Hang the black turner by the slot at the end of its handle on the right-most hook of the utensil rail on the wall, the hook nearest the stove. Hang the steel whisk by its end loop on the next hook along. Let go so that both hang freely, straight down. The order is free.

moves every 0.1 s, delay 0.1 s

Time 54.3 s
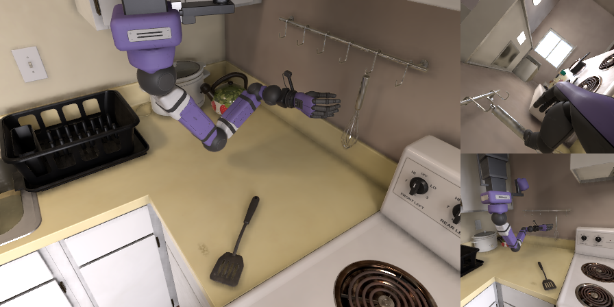C538 R585634494600491496496490401046t515517622i522578624m504578623r488578620l472580606e479681500

hold
hold
hold
hold
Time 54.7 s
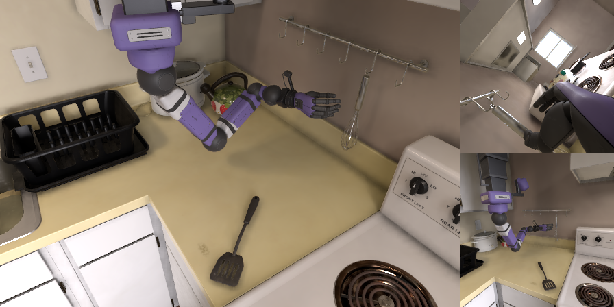C538 R585634494600491496496490401046t515517622i522578624m504578623r488578620l472580606e479681500

hold
R500498500
R500494500e501494500
R500488500e500487500
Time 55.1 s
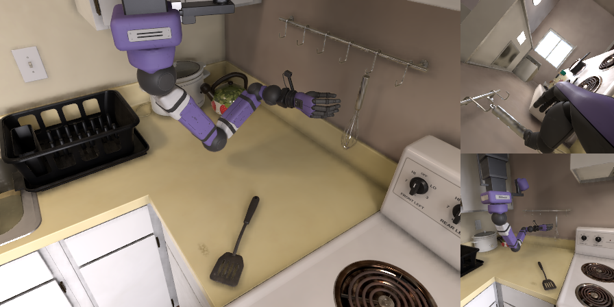C538 R585634494600491496495490401046t515517622i522578624m504578623r488578620l472580606e479680500

R500482500e500481500
R500478500e501478501
R500473500e502477502
R500475500e502477501
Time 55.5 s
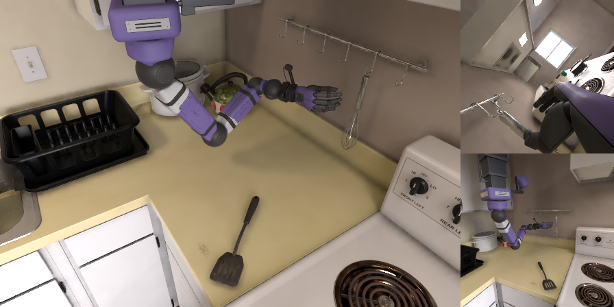C538 R585627494600491496495490401046t515517622i522578624m504578623r488578620l472580606e479674500

R500477500e501478501
R500480500e500479500
R500480500e500479500
R500480500e500479500
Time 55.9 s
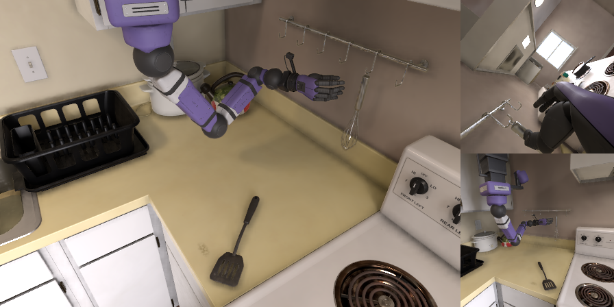C538 R585617494600491496495491401046t515517622i522578624m504578623r488578620l472580606e480664501

R500480500e500479500
R500479500e500479500
R500479500e500479500
R500479500e500479500
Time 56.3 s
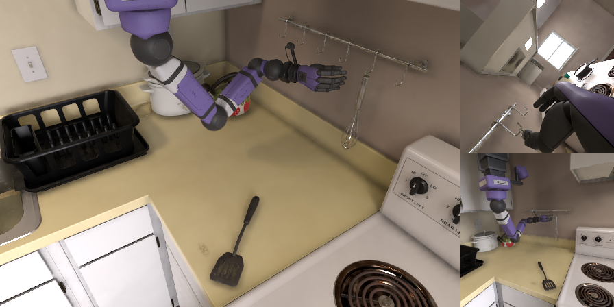C538 R585608494600491496495490401046t515517622i522578624m504578623r488578620l472580606e480655501

R500479500e500479500
R500479500e500479500
R500479500e500479500
R500480500e500479500
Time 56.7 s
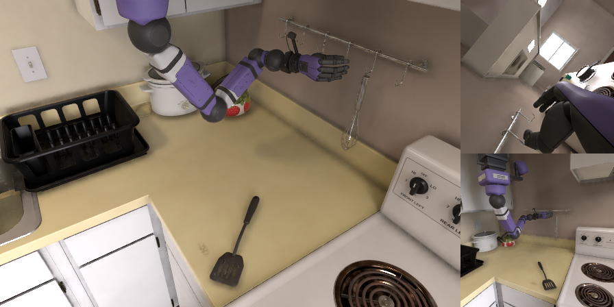C538 R585599494600491496495490401046t515517622i522578624m504578623r488578620l472580606e480647501

R500480500e500479500
R500482500e499479499
R500486500e498481498
R500492500e499489499
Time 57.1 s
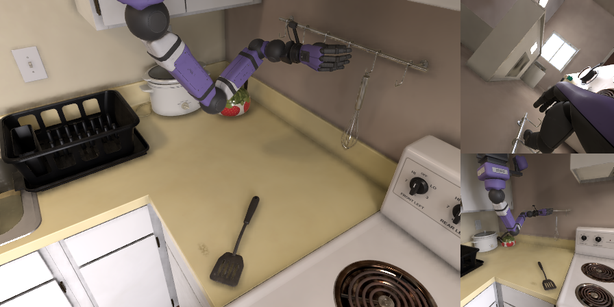C538 R585591494600491496495490401046t515517622i522578624m504578623r488578620l472580606e480638501

hold
hold
R500499500
hold
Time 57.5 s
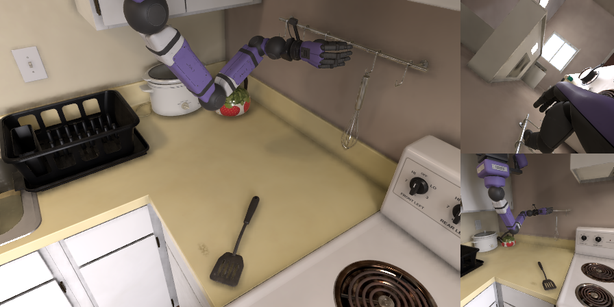C538 R585589494600491496495490401046t515517622i522578624m504578623r488578620l472580606e479635500

hold
B496499500
B484495500
B471490500
B464488500
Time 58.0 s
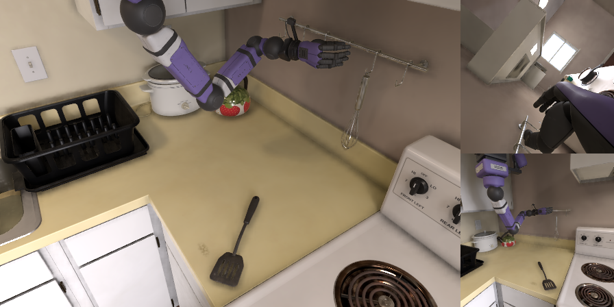C538 R582589492600491496495491401046t515517622i522578624m504578623r488578620l472580606e477635499

B469490500
B483494500
hold
hold
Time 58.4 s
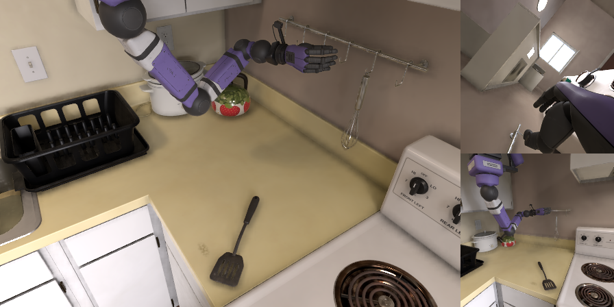C538 R572589485600491496496490401046t515517622i522578624m504578623r488578620l472580606e466635492

hold
hold
hold
hold
R498506498499499502500
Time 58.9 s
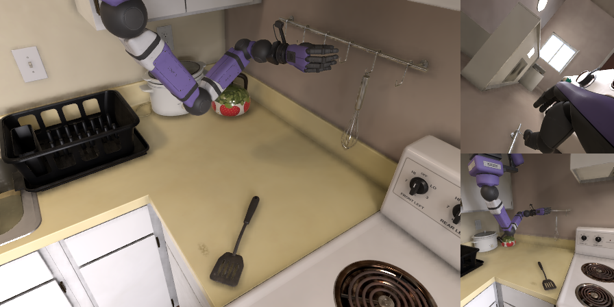C538 R573589486600491496496490401046t515517622i522578624m504578623r488578620l472580606e467635492

R496514494497497504500
R492526489494494507500
R488535484491491509500
R483544479488489513500
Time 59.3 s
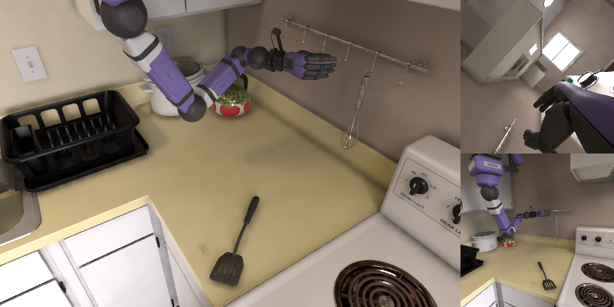C538 R571597483600498503502484401046t515517622i522578624m504578623r488578620l472580606e462639488

R480549477486488516500
R477550475485487518500
R474549474484487519500
R472548474484488519500
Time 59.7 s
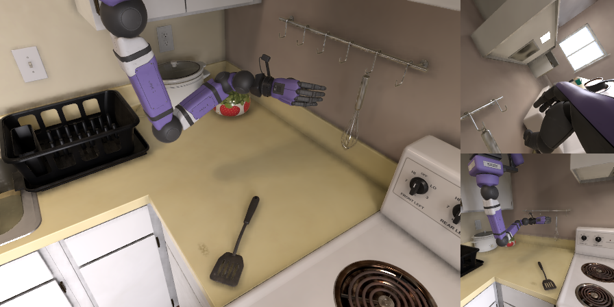C538 R562618474595524518525468409046t515517622i522578624m504578623r488578620l472580606e443648470

R472547475483489520500
R471546476483489521500
R470545476483490521500
R470546476483491522500
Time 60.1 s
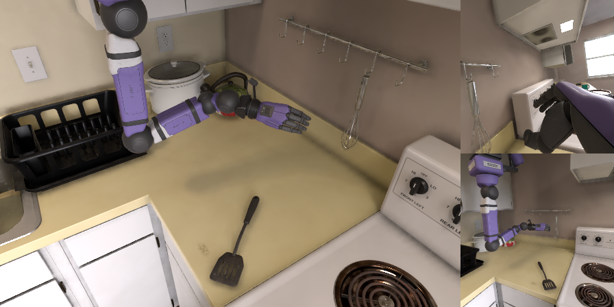C538 R550640463580555523550459424046t515517622i522578624m504578623r488578620l472580606e421649457

R471546477484491522500
R471545477485491522500
R470546476486491522500
R470546475487491522500
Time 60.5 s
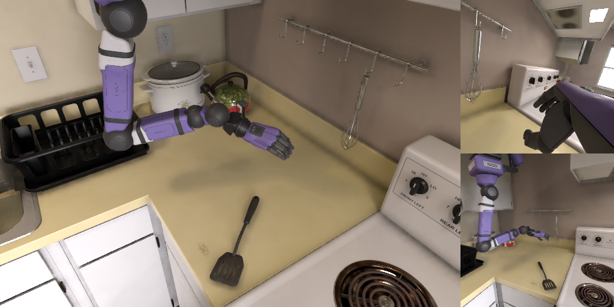C538 R536660453555582516572462441046t515517622i522578624m504578623r488578620l472580606e407646457

R470546474488491522500
R470544474490492522500
R471544473491492522500
R473543473492492520500
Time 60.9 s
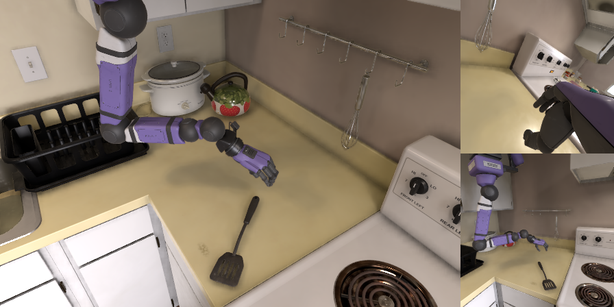C538 R523680441525597506588480456046t515517622i522578624m504578623r488578620l472580606e402645465

R475541475494493518500
R481535481496495514500
R487529487497496509500
R493521493498498505500
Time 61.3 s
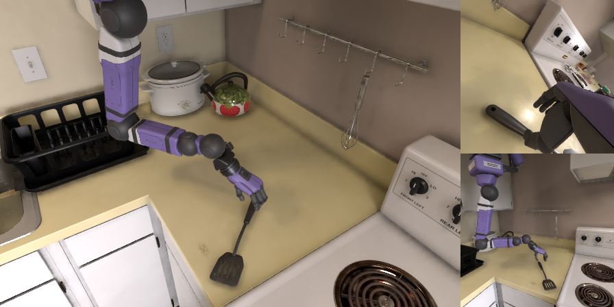C538 R512696432502600499594498466046t515517622i522578624m504578623r488578620l472580606e406646471

R497513497
R501505499500500500500
hold
hold
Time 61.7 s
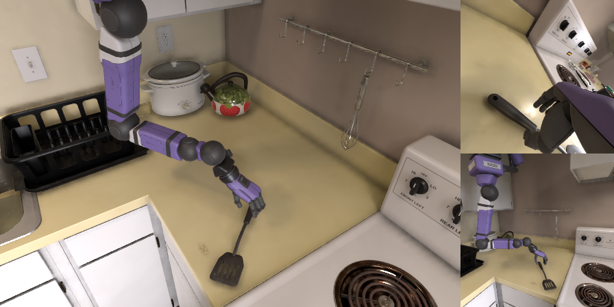C538 R511701430499600498594500467046t515517622i522578624m504578623r488578620l472580606e407646471

hold
R500504500
R500508500
R501514500
R502517500
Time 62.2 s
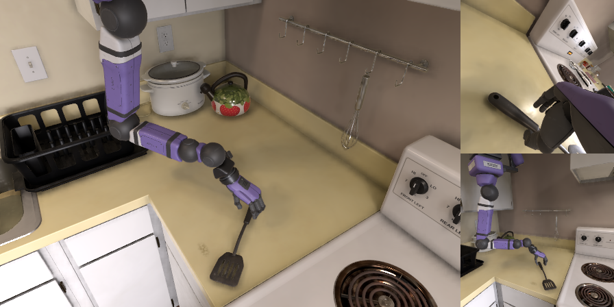C538 R511704430499600498594500467046t515517622i522578624m504578623r488578620l472580606e407646471

R501516500
R500511500
R500505500
R500502500
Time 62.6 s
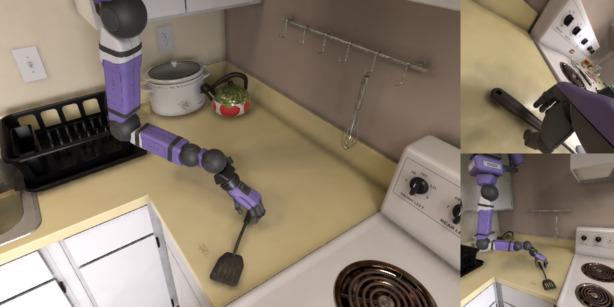C538 R512709430499600498594500467046t515517622i522578624m504578623r488578620l472580606e408646470

hold
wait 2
R500502500
R500504500
R500505500
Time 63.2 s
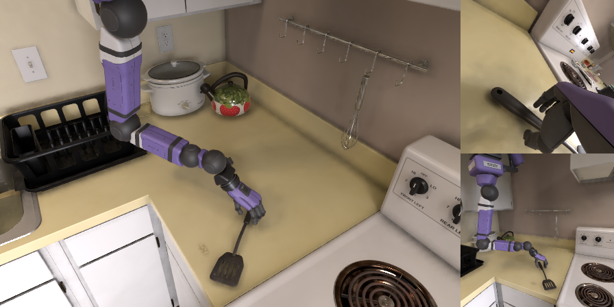C538 R512710430499600498594500467046t515517622i522578624m504578623r488578620l472580606e408646470

R500505500
R500505500
R500506500
R500506500
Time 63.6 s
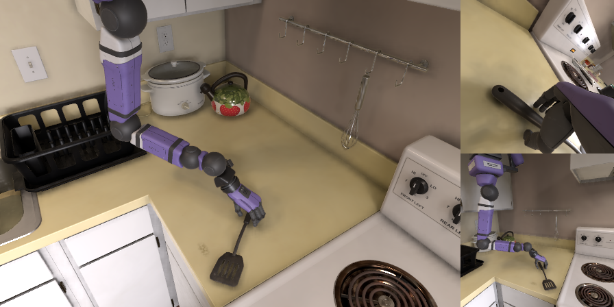C538 R512712430500600498594500467046t515517622i522578624m504578623r488578620l472580606e409646470

R500500500t500503500i499506500m500499500
Rt500512499i499502500m500497500
Rt501518496i499496500m500495499
Rt501518495i500491499m500495498
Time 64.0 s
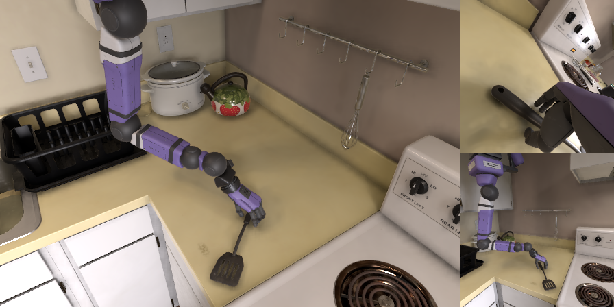C538 R512712430499600498594500467040t515523621i521581624m504576623r488578620l472580606e409646470

Ri500492499
Rt500505499i500490499
Rt499481504i500504500m500506501l500499501
Rt498476505i500507500
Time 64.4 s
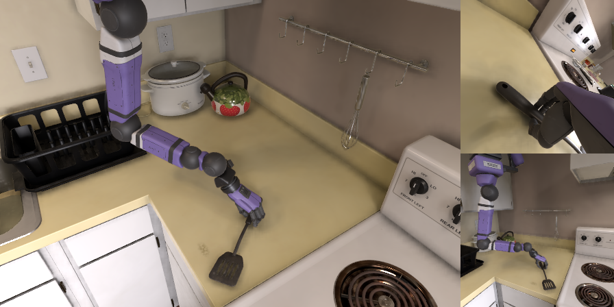C538 R512712430500600498594500467021t516536618i521571623m504572621r488578620l472580606e409646470

Rl500500501
R500501500t500494501i500503500
R499503500
R500500500i500499500
hold
R500500500t500501500
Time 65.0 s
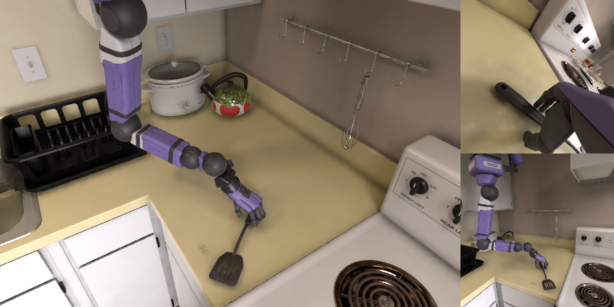C538 R512712430499600498594500467048t515516622i521579623m504578622r488578620l472580607e409646470

hold
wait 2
R501500500500501500500t500504500i500497500m500498501r500496500l500497501
R502500500500502500500t500505500i500495500m500496501r500494500l500495501
R503500499500502500500t500505500i500495500m500495500r500494500l500495501
